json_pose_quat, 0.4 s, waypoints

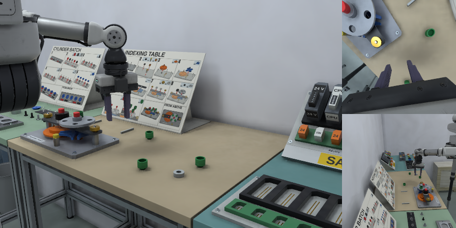R 607 123 114, 1 3 -100, 93 -37 0, 43. Base. Camera -25 -594 368, 75 61 -26, 63 -78 -2
{"arm": {"position": [0.607, 0.123, 0.114], "rotation": [0.009, -0.826, -0.563, -0.012], "gripper": 0.043}, "base": [0.000, 0.000, 0.000]}

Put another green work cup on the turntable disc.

{"arm": {"position": [0.628, 0.024, 0.097], "rotation": [0.005, -0.826, -0.563, -0.010]}}
